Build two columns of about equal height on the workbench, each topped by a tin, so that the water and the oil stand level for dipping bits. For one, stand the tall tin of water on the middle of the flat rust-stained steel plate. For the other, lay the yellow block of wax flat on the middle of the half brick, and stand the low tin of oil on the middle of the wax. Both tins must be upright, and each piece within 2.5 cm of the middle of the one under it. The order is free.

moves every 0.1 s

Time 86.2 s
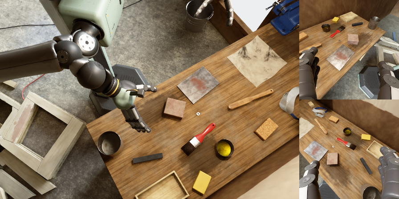C570 R494674303565574481474497403126t500425645i523574647m500574647r477574647e373637320 L568697416473558423405496530126t500576645i523426647m500426647r477426647e535676522

R499499501 L499499501
R501503498t500503500i500496500m500496500r500496500e505502493
R505508494500501500500t500505502i500498501m500498501r500498501e511508483
R512516488500502500500t500517505i500492503m500492503r500492503e518508478
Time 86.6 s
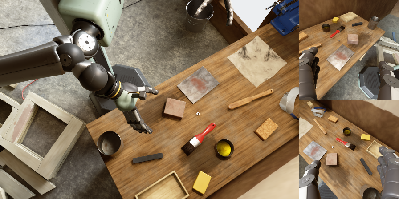C570 R496677301564574480474497404126t500428646i523571647m500571647r477571647e374639316 L568697416473558423405496530126t500576645i523426647m500426647r477426647e536675522

R519524481500503501500t500501499i500499499m500499499r500499499e523503478
R524531477499504501500t500508502i500496501m500496501r500496501
R526534475499505501500t500518503i500491502m500491502r500491502
R526534474499505501500t500497498i500502499m500502499r500502499
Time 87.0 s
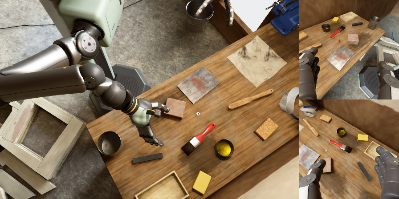C570 R507690290561575476468497405105t500441649i523564649m500564649r477564649e385640307 L568697416473558423405496530126t500576645i523426647m500426647r477426647e536675522

R527536473499506501500t500504500i500498500m500498500r500498500
R527535474499507500500t500487496i500506498m500506498r500506498
R527535473499507501500i500504498m500504498r500504498
R527534473499506501500
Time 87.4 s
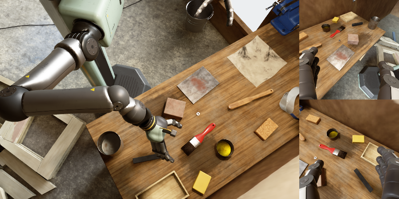C570 R518706277557577470459495409119t500432646i523569647m500569647r477569647e401642298 L568697416473558423405496530126t500576645i523426647m500426647r477426647e535675522

R527536473500507501500
R527535473500507501500t500498499
R527535473499507501500
R527535473499507500500
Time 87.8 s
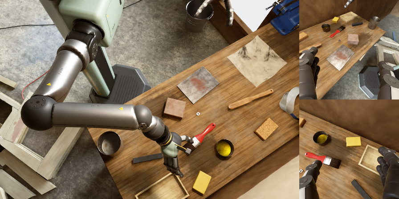C570 R530722265552578465450494413123t500430645i523570646m500570646r477570646e418645292 L568697416473558423405496530126t500576645i523426647m500426647r477426647e535675522

R527534473499506500500
R528534473499506501500
R528534473499506501500
R527532475499504500500
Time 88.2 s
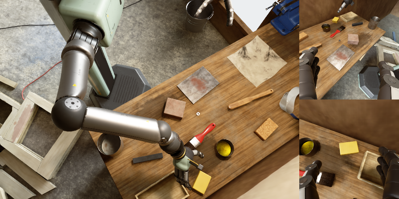C570 R542738252547579460443492418123t500429645i523570646m500570646r477570646e438647292 L568697416473558423405496530126t500576645i523426647m500426647r477426647e535675522

R525530477499503500500
R520523482499503500500e539509507 L498499501
R514515489e529507506
R508507495500501499500e517505504
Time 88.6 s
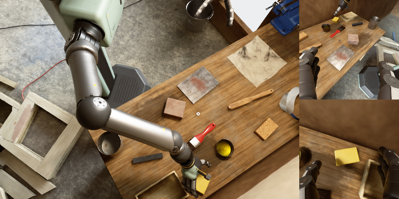C570 R550748245545579458440491420123t500429645i523570646m500570646r477570646e453651293 L568697416473558423405496530126t500576645i523426647m500426647r477426647e535675522

hold
hold
hold
hold
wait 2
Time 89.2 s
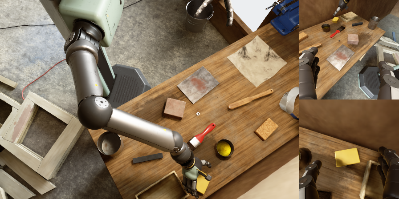C570 R550748245545579458440492420123t500429645i523570646m500570646r477570646e455651294 L568697416473558423405496530126t500576645i523426647m500426647r477426647e535675522

R498497502
hold
hold
hold
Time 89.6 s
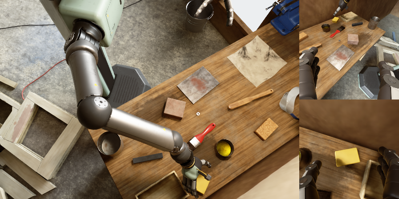C570 R550748245545579458440492420123t500429645i523570646m500570646r477570646e454651294 L568697416473558423405496530126t500576645i523426647m500426647r477426647e535675522

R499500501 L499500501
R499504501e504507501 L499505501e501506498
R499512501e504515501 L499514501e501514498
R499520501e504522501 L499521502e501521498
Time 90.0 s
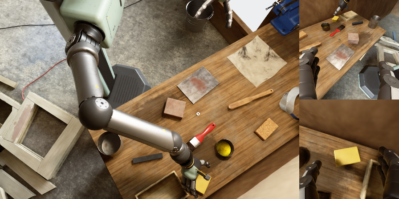C570 R550752245545579458440492420123t500429645i523570646m500570646r477570646e454654294 L568701416473558423405496530126t500576645i523426647m500426647r477426647e535678522

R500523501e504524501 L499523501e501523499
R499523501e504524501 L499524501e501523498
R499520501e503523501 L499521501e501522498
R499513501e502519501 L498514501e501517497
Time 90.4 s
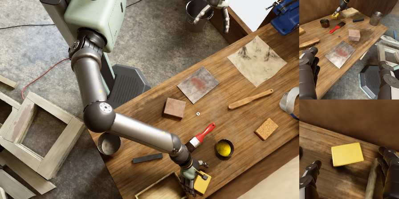C570 R550762245545579458440492420123t500429645i523570646m500570646r477570646e455664294 L568711416473558423405496530126t500576645i523426647m500426647r477426647e535688522

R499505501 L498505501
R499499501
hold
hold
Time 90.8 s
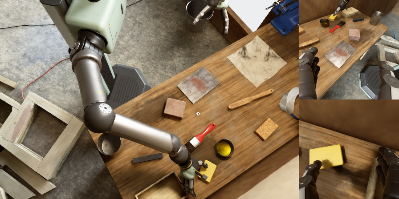C570 R550762245545579458440492420123t500429645i523570646m500570646r477570646e454666294 L568711416473558423405496530126t500576645i523426647m500426647r477426647e535690522

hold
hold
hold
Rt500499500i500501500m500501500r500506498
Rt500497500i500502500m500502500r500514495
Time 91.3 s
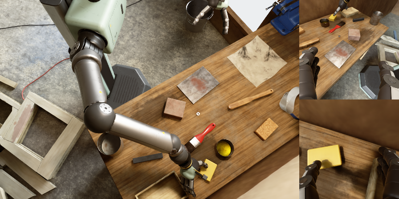C570 R550763245545579458440492420124t500429645i523570646m500570646r477573645e454666294 L568712416473558423405496530126t500576645i523426647m500426647r477426647e535690522

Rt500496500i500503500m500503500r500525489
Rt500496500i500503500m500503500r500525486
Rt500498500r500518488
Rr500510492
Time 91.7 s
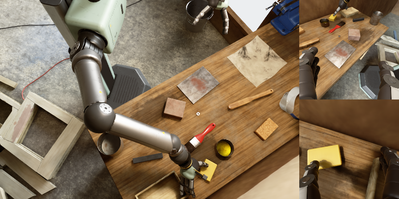C570 R550763245545579458440492420126t500424645i523574646m500574646r477599632e454666294 L568712416473558423405496530126t500576645i523426647m500426647r477426647e535690522

hold
hold
R500493503t500502500i500497500m500497500
R501487507500498499500i500498501m500498501
